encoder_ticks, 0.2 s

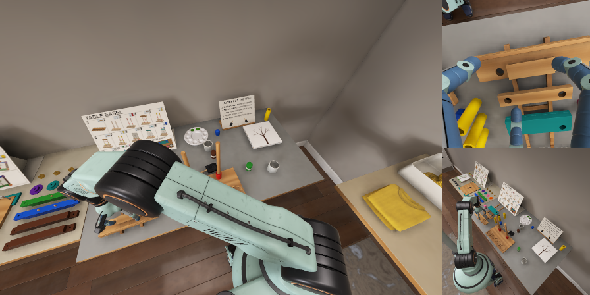R joints -57 56 70 -1 56 6, 312 527 897, -8 -3 -100, 61 79 -7, 104, tips 0 -60 147, 52 30 146, -52 30 147. Torso joints 318. Base. Head -17 53. Camera 39 188 1562, 58 -18 -79, -30 -96 0
1395,2683,2847,2042,2680,2114,104,0,-60,147,52,30,146,-52,30,147,318,0,0,2048,1853,2647

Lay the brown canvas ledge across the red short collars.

1365,2716,2837,2006,2630,2073,105,0,-60,147,52,31,146,-52,30,147,318,0,0,2048,1853,2647
